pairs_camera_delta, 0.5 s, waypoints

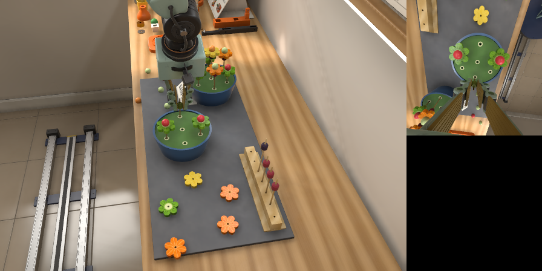R -71 -101 1097, -6 48 87, -99 11 -13, 17. Camera 1648, 1 -70 -71

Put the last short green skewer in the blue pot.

position x=-2 y=+9 z=+7 rotation rx=+0.0 ry=+0.1 rz=+0.0 grip=+17
